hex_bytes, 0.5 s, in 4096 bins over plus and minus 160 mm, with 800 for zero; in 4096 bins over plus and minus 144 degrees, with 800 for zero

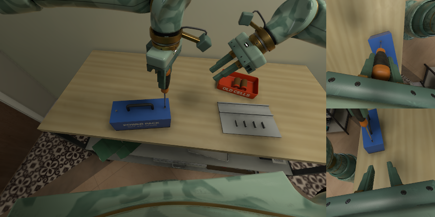R 177 293 329, -65 76 -6, -9 0 100, 30. L 5 282 282, -1 100 0, -42 0 -91, 29. Base. Camera 521, 0 84 54, 100 0 0

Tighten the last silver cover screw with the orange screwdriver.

800800800800800800B908027DD7CE8017FDAF1FFF800800800
